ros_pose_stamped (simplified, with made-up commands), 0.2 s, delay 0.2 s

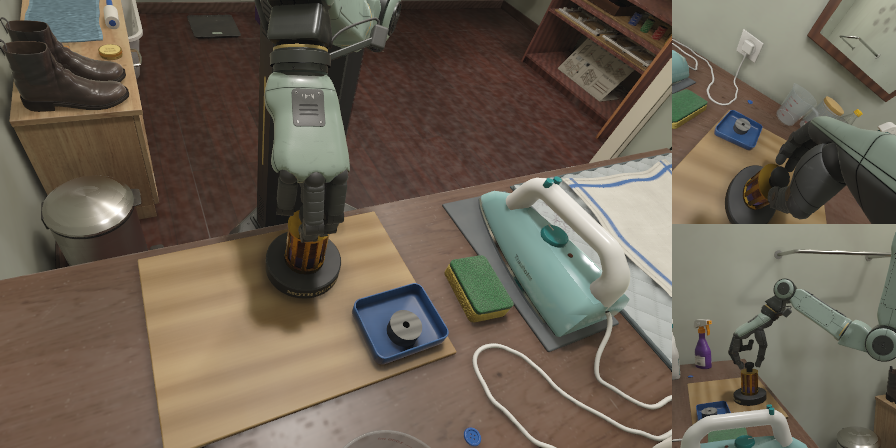R 426 -324 137, 0 0 -100, 94 -35 0, 34, tips 20 30 149, 31 83 150, 8 83 150, -13 48 79. Camera 727 -541 532, -50 44 -74, 51 85 15
pose: {position: {x: 0.4256, y: -0.3238, z: 0.1366}, orientation: {x: 0.822, y: 0.569, z: 0.001, w: 0.001}}
gripper: {position: 0.0345}
thumb: {thumb_x: 0.0196, thumb_y: 0.0295, thumb_z: 0.1487}
index: {index_x: 0.0310, index_y: 0.0829, index_z: 0.1501}
middle: {middle_x: 0.0084, middle_y: 0.0832, middle_z: 0.1500}
ring: {ring_x: -0.0134, ring_y: 0.0485, ring_z: 0.0794}

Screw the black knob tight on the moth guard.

pose: {position: {x: 0.4250, y: -0.3243, z: 0.1369}, orientation: {x: 0.823, y: 0.568, z: 0.001, w: 0.002}}
gripper: {position: 0.0244}
thumb: {thumb_x: 0.0196, thumb_y: 0.0345, thumb_z: 0.1487}
index: {index_x: 0.0310, index_y: 0.0769, index_z: 0.1501}
middle: {middle_x: 0.0084, middle_y: 0.0779, middle_z: 0.1500}
ring: {ring_x: -0.0136, ring_y: 0.0486, ring_z: 0.0791}
